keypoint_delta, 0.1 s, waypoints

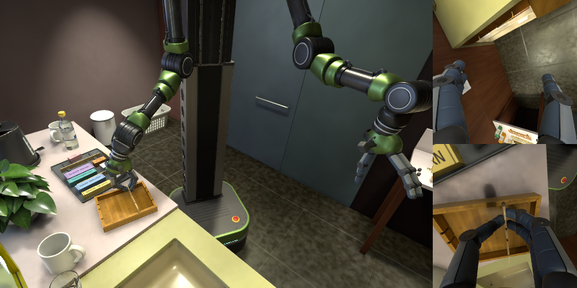R -312 667 685, 14 99 3, 83 -13 54, 0, tips 0 -7 144, 12 7 146, -12 7 146. L 470 406 468, 17 88 -45, -31 48 82, 126, tips 0 75 145, 12 -74 147, -12 -74 147. Base. Camera 711, 3 54 84, 100 -6 0

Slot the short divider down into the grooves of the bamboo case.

R500508501499500499499500499t500521489i500480490m500480490 L500500501500499499500499499 B500500500
